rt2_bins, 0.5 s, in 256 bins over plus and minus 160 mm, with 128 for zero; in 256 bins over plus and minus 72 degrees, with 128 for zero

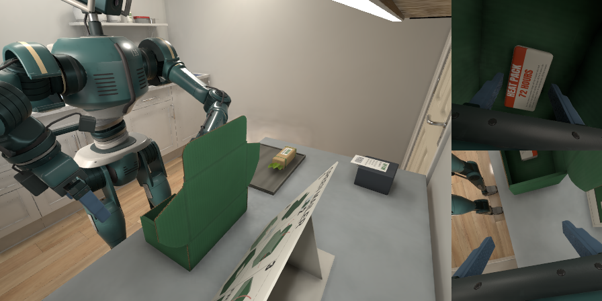R 423 -316 230, 2 31 -95, 100 -2 2, 110. L 475 -39 32, 0 -1 -100, -100 -1 0, 74. Base. Camera 853 -456 517, -52 73 -45, 82 58 -1

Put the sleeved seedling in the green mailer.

0 128 128 128 128 128 128 0 128 136 207 128 129 128 91 128 128 128
